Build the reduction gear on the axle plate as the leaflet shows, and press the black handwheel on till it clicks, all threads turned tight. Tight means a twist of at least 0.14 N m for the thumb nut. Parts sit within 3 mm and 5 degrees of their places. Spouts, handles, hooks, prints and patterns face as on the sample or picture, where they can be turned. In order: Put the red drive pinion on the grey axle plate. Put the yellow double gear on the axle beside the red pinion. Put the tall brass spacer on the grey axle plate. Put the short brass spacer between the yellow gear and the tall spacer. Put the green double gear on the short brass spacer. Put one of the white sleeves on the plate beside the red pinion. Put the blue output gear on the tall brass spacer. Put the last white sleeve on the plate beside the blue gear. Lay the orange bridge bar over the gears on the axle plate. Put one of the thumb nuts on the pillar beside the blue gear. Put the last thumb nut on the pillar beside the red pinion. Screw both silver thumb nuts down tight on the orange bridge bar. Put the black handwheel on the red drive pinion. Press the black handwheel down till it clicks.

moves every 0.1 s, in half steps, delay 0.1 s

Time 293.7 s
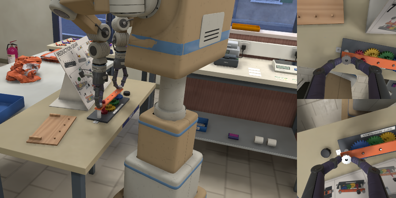C522 R469623591500600500438500421022t500480646i500519646e512531613 L453623532500600500516500599022t500519646i500481646e432518497

R500498498500614500500e495500497 L502498498500614500500e502500500
R502498498500616500500e497500496 L502496498500614500500e500500500
R502496498500614500500e497500496 L500496498500614500500e498504498
R502496498500614500500 L500498498500616500500
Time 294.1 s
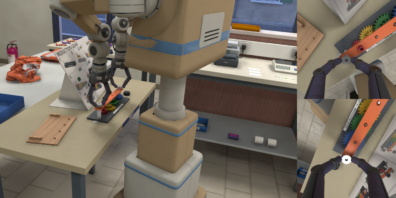C522 R469623591500600500400500493022t500480646i500519646e512531613 L453623532500600500584500555022t500519646i500481646e433518497

R502496498500614500500 L502498498500614500500
R502498500500608500500t500505498i500493498 L502496498500606500500t500494498i500507498
R502498498500568500500t500502499i500498499 L500498498500568500500t500498499i500503499
Rt500499500i500501500 Lt500501500i500499500
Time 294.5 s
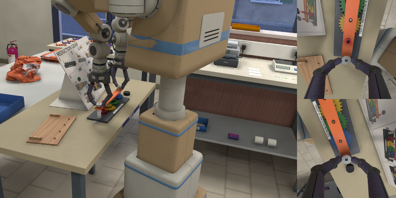C522 R469623591500600499424500565023t500480646i500519646e513534612 L453623532500600499598500480022t500519646i500481647e434515499

R502496498502504500500t500497500i500503500 L500498498502504500500t500503500i500497500
Rt500495500i500505500 Lt500505500i500495500
Rt500494500i500505500 Lt500507500i500494500
Rt500496500 Lt500504500i500496500
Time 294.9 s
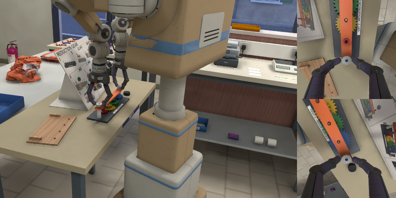C522 R469623591500600500427500569028t500477646i500522647e513535612 L453623532500600500597500475028t500522646i500478647e434514499

Rt500499500
R502498498500492500500 L502496498500492500500
R502498498500454500500e494486501 L502496498500454500500
R502496498500412500500 L502498498500412500500
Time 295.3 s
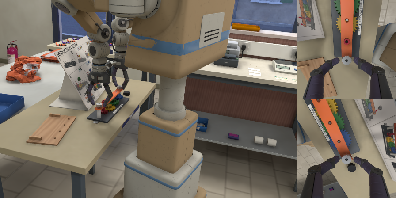C522 R469623591500600500423500564035t500474646i500526647e513535612 L453623532500600500598500481036t500527646i500474647e434514499

R502496498500390500500 L502498498500390500500
R502496498498384500500 L502498498500384500500
R502496498500384500500e487474498 L501498496500384500500
R504498497500386500500 L502498498500386500500
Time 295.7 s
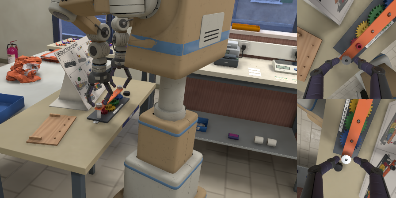C522 R469623591500600500400500491035t500474646i500526647e511531613 L453623532500600500582500557036t500527646i500474647e432519496

R502496498500386500500 L502498498500386502500
R502496498500386500500 L502498498500388502500
R502496498500384500500e484474493 L502498498500384500500
R502496498500388500500 L502496498500386500500
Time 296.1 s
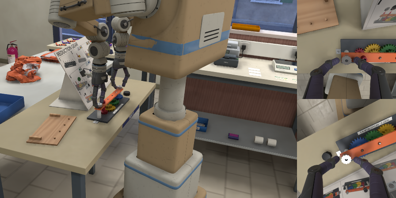C522 R469623591500600500441500419035t500474646i500526647e509526613 L453623532500600500513500599036t500527646i500474647e431525493

R502496500500388500500 L502496498500388500500
R502498500500384500500 L502498498500386500500e501512496
R502498498500386500500 L502498498500386500500e502504502
R502496498500386500500 L502498498500386502500e503500504
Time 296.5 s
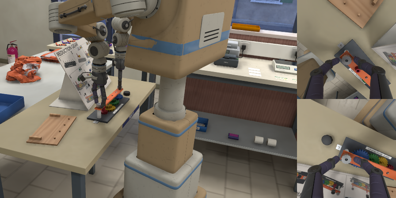C522 R469623591500600500520500402035t500474646i500526647e507520611 L453623532500600500435500576036t500527646i500474647e431530490

R502496500500388500500 L502498498500388500500e500498502
R502496498500384500500e492490491 L502498498500384500500e500500502
R502496498500388500500e497500496 L502496498500386500500e500500502
R504498497500388500500e500504500 L502496500500388500500e502502502
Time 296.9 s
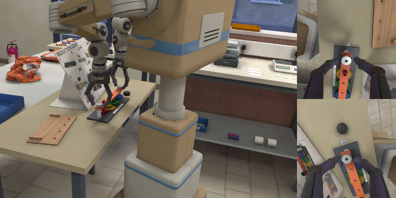C522 R469623591500600500586500449035t500474646i500526647e505516610 L453624532500600500400500503036t500527646i500474647e431530490

R502498498500386500500e500504500 L502496500500386500500e502500502
R502498500500386500500 L502498498500386500500e500498500
R502498500500388500500e497498496 L502498498500388500500e500500500
R502496498500386500500e500504500 L502498498500384500500e500496500
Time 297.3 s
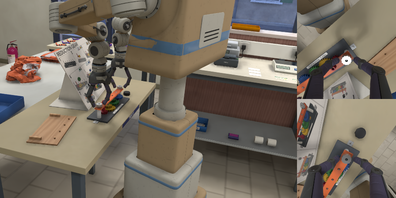C522 R469623591500600500596500529035t500474646i500526647e504516609 L453623532500600500430500429036t500527646i500474647e431530491

R502496498500384500500e502502500 L502498498500384500500
R502496498500384500500e500500498 L502496498500386502500e502502502
R502498498500384500500e500504500 L502498498500386502500e500496502
R502498498500386500500 L502498498500386500500e500498500
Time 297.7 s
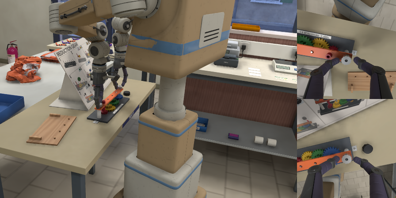C522 R469623591500600500542500591035t500474646i500526647e504516609 L453623532500600500507500400036t500527646i500474647e431531490

R502498500498388500500 L502498498500386500500
R502496500500392500500 L500496498500392500500
R502496498500432500500 L502498498500432500500
L502498498500474502500
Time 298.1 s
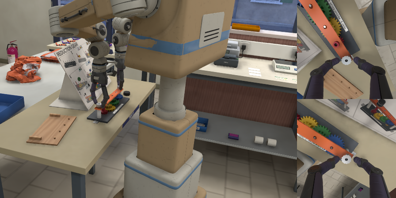C522 R469623591500600500467500594035t500474646i500526647e503513608 L453623532500600499575499434036t500527646i500474647e431533490

R502498500500496500500
Rt500505500i500495500 Lt500494500i500505500
hold
Rt500505500i500495500 Lt500494500i500505500
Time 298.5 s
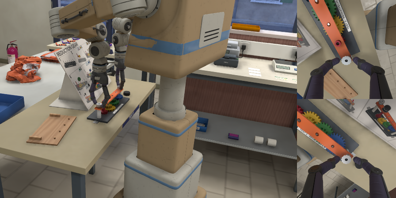C522 R469623591500600500462500593031t500476646i500524647e502512607 L453623532500600499578500438031t500524646i500476647e432534489

Rt500505500i500495500 Lt500494500i500505500
Rt500501500i500495500 Lt500494500i500505500
Ri500498500 Lt500498499i500501499
Rt500504498i500495498 Lt500496498i500506498
Rt500508497i500491496 L500498498t500493497i500511496
Rt500508497i500490496
Ri500491497 Lt500492497
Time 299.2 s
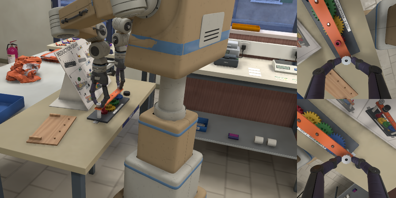C522 R469623591500600500462500593024t500479646i500520647e502512607 L453623532500600499578500437023t500520646i500480647e432534489

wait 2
R502496498500546500500 L502496498500546500500
R502496498500594500500 L502496498500592500500e496474509
R502496498500614500500 L502496498500614500500
R502496498500616500500 L502496498500616498500
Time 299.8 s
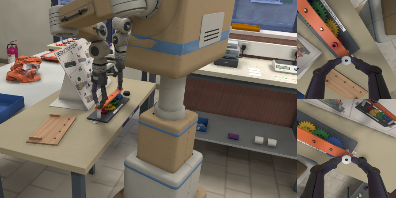C522 R469623591500600500494500600023t500480646i500519646e504514609 L453624532499600500554500416022t500519646i500481646e431531490

R502496498500616500500 L502496498500616498500
R502496498502616500500 L502496498500616500500e501470514
R502496498502612500500 L502496498500614500500
R502496498500612502500 L502496498500612500500
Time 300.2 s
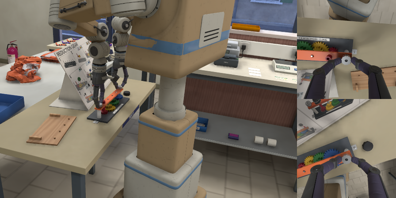C522 R469623591500600500571500571023t500480646i500520646e507520611 L453624532500600500473500404022t500519646i500481646e431526492

R502496498500614502500 L502496500500612500500e505470515
R502496498500612500500 L502496498500612500500
R502496498500614500500 L502496498500616500500
R501496496500612500500 L502498498500614500500e506486511
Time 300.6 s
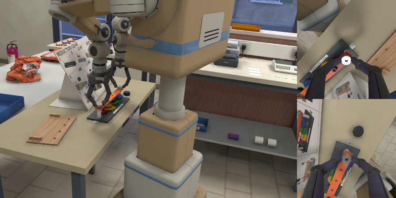C522 R469623591500600500600500495023t500480646i500520646e509525613 L453624532500600500411500455022t500519646i500481646e432520496

R501496496500616500500 L502496498498616500500e503498504
R502498498500614500500 L502496498500612500500e500506500
R502498498500614500500e501512494 L502498498500614500500e498500502
R502496498500612498500 L502496498500614500500e503500504
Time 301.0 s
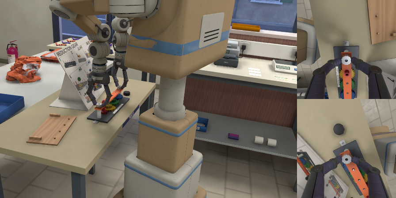C522 R469624591499600500564500423023t500480646i500520646e512531613 L453624532500600500407500536022t500519646i500481646e432518497

R502496498500612500500e495498495 L502496498500614500500e498502500
R502496498502614500500 L502498498500612500500e500502500
R501496496500614500500e495498495 L501496496500614500500e498500502
R502496498500616500500e495496497 L501496496500616500500e500500500
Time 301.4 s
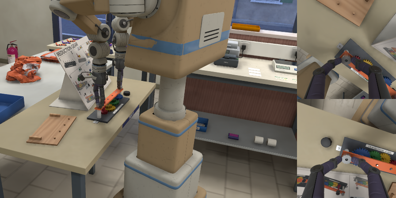C522 R469624591500600500487500401023t500480646i500520646e512531613 L453624532500600500463500593022t500519646i500481646e433518497

R502496498500614500500e497498496 L502498498500614500500e500500500
R502496498500616500500e497500496 L502498498500614500500e500500500
R502496498500616500500e497500496 L501496496500616500500e498504500
R502496498500616500500e495500497 L501496496500616500500e497504496
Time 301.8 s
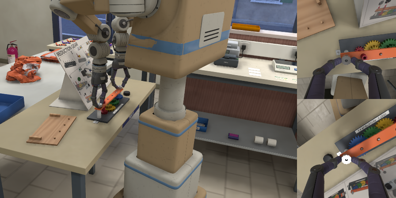C522 R469624591500600500417500444022t500480646i500519646e512531613 L453624532500600500544500590022t500519646i500481646e433518497

R502496498500614500500e497500496 L500496498500614500500e498498502
R502496498500612500500e497502496 L500496498500612500500e500498502
R502496498500614500500 L500496498500614500500
R502496498500606500500t500505499i500493498 L500498498500606500500t500494498i500507498
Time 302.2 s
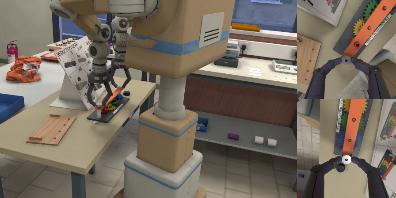C522 R469624591500600500403500524022t500480646i500519646e512531613 L453624532500600500596500526022t500519646i500481646e433518497

R502496498500568500500t500502500i500497500 L500496498500568500500t500498499i500502499
Rt500499500i500501500 Lt500501500i500499500
R502498498502504500500t500497500i500503500 L501496496500504500500t500503500i500497500
R502498498t500495499i500504499 Lt500505500i500495500
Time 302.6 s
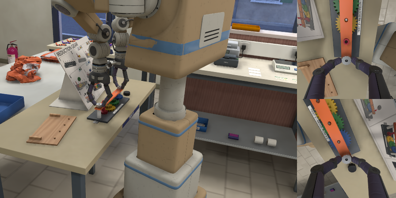C522 R469623591500600499427500568024t500479646i500520647e513534612 L453624532500600500597500476024t500520646i500480646e434515499

L502498498t500506500i500494500
Ri500503500 Lt500504500i500496500
Rt500499500 L502498498
R502496498500492500500t500499501 L502498498500492500500
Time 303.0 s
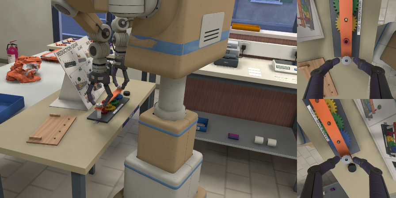C522 R469624591500600500427500569032t500475645i500524646e513534612 L453624532500600500597500476035t500526646i500475647e434515499

R502496498500454500500 L502498498500454500500
R502496498500412500500i500501500 L502498498502412500500
R502496498500390500500e488474500 L502498498502390500500
R502496498500384500500 L500496498500384500500
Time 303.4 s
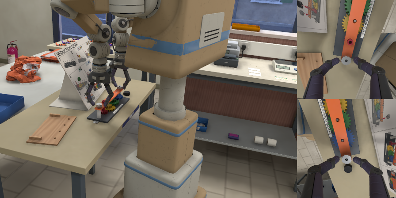C522 R469624591500600500409500542034t500474646i500525646e512533612 L453624532500600500600500507036t500526646i500474647e433517497

R502496498500386500500 L500496498500388500500
R502498498500386500500 L502498498500386502500
R502498498500386500500e487474496 L502498498500386502500
R502496498500384500500 L502498498500384500500
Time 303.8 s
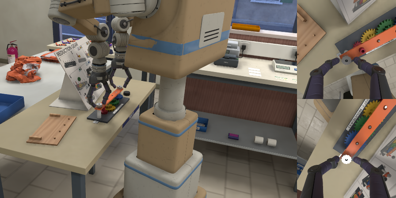C522 R469624591500600500408500461035t500474646i500525646e510528612 L453624532500600500562500579036t500526646i500474647e431524494

R502496498500388500500 L502498498500386500500
R502496498500386500500 L502498498500384500500
R502496498500386500500 L502498498500386500500e501514494
R502496498500384500500 L502498498500386502500e502504500
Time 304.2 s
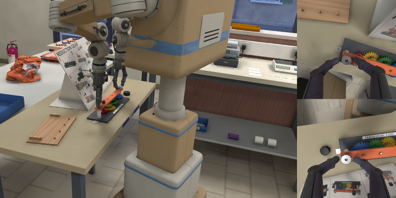C522 R469624591500600500467500406035t500474646i500525646e508522612 L453624532500600500482500598036t500526646i500474647e431530491

R502498498500386498500 L502496498500386502500e502500502
R502498500500386500500 L504496497500386500500e500498502
R500496500500386500500 L502498498500386500500e500502500
R502496498500388500500e497496496 L502498500500386500500e500498500
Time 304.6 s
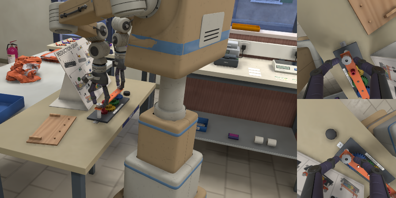C522 R469624591500600500549500413035t500474646i500525646e505517610 L453624532500600500415500552036t500526646i500474647e431530491

R502496498500388500500e502508502 L502498498500386500500e500498498
R504498499500386500500 L502496498500386500500e500500500
R502498500500384500500e497498496 L502498498500386500500e500500502
R502496498500386500500e500504500 L500498498500386500500e502502500
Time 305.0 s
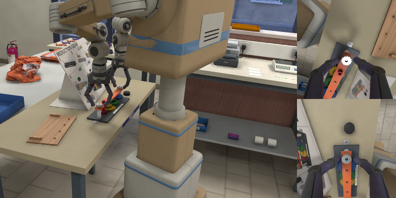C522 R469624591500600500597500477035t500474646i500525646e504516609 L453624532500600500404500472036t500526646i500474647e431530490

R502496498500386500500e500504500 L502498498500386500500e502500502
R502498498500386500500e498500498 L502496498500386502500e502502500
R502498498500386500500e500502498 L502496498500386502500e500500502
R502496498500386500500e500504500 L502498498500386500500e500498502
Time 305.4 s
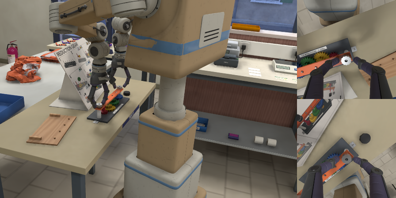C522 R469624591500600500582500557035t500474646i500525646e504516609 L453624532500600500456500410036t500526646i500474647e431530490

R502496498500386500500e500502498 L502498500502386500500e500500500
R502498498500384500500e497502496 L502496500502384500500
R502498498500386500500 L502496498500386500500
R502496498498396500500 L501498496500396500500
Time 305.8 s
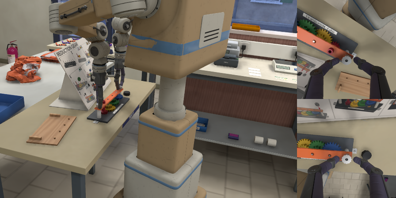C522 R469624591500600500512500599035t500474646i500525646e504516609 L453624532500600500538500407036t500526646i500474647e431531490

R502496500500432500500 L499498496500432500500
hold
R502496500500496500500 L502498500
Rt500505500i500495500 Lt500495500i500505500
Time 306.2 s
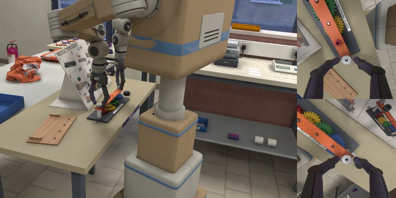C522 R469624591500600500463500593035t500474646i500525646e503514608 L453624532500600500578500437036t500526646i500474647e431535488

hold
R502498498t500505500 Lt500495500i500505500
Rt500505500i500495500 Lt500495500i500505500
Rt500505500i500495500 Lt500495500i500505500
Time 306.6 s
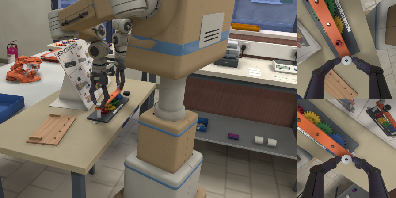C522 R469624591500600500462500593026t500478646i500521646e503513608 L453624532500600500578500437027t500522646i500478647e431535489

Rt500502500i500499500 Lt500499500i500502500
Rt500504498i500494498 Lt500497498i500505498
Rt500507497i500490496 Lt500493497i500510496
hold
Rt500508498i500490497
Lt500493498
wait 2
R502496498500546500500 L502496498500546500500
